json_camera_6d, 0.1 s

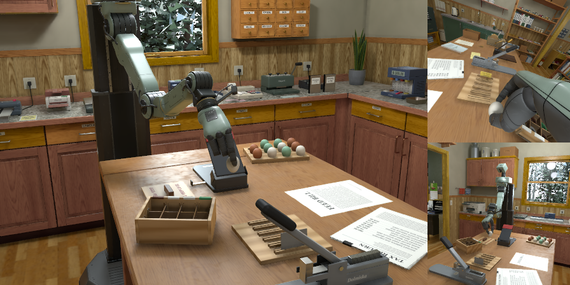R 56 46 1265, 33 90 27, 6 26 -96, 17, tips 20 31 149, 20 80 150, 8 54 76, -13 51 68. Base. Camera 574, -2 -96 -27
{"arm": {"position": [0.056, 0.046, 1.265], "rotation": [0.941, -0.335, -0.037, 0.056, 0.264, -0.963], "gripper": 0.017, "thumb": [0.020, 0.031, 0.149], "index": [0.020, 0.080, 0.150], "middle": [0.008, 0.054, 0.076], "ring": [-0.013, 0.051, 0.068]}, "base": [0.000, 0.000, 0.000]}

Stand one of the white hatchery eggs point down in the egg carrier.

{"arm": {"position": [0.023, 0.062, 1.225], "rotation": [0.945, -0.317, -0.076, 0.009, 0.258, -0.966], "gripper": 0.002, "thumb": [0.022, 0.050, 0.144], "index": [0.023, 0.061, 0.145], "middle": [0.008, 0.053, 0.076], "ring": [-0.013, 0.051, 0.068]}, "base": [0.000, 0.000, 0.000]}
